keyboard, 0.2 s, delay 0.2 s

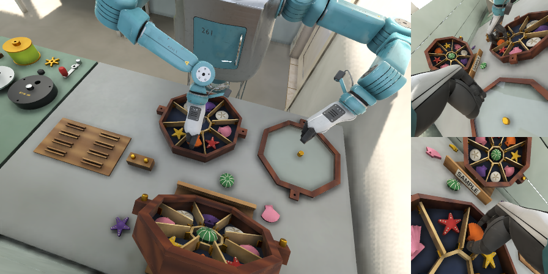R 6 594 372, 0 100 1, -28 1 -96, 29, tips 15 16 124, 15 76 125, 6 44 65. L 334 497 330, 0 100 0, 87 0 49, 0, tips 21 -44 81, 17 -47 124, 6 -44 74. Base. Camera 629, 6 84 54, 100 -7 0

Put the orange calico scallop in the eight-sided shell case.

R> f1 x15
